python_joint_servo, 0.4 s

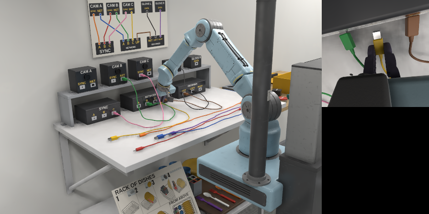R joints 12 46 13 91 -27 24 6, 705 -43 895, 41 -1 -91, 0 -100 1, 15. Torso joints 505. Base. Camera -605 1013 1401, 74 -60 -30, -64 -77 -4
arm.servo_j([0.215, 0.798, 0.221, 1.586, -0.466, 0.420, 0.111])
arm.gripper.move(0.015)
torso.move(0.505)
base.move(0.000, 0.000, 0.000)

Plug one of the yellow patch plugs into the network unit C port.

arm.servo_j([0.214, 0.804, 0.222, 1.575, -0.468, 0.425, 0.111])
arm.gripper.move(0.000)
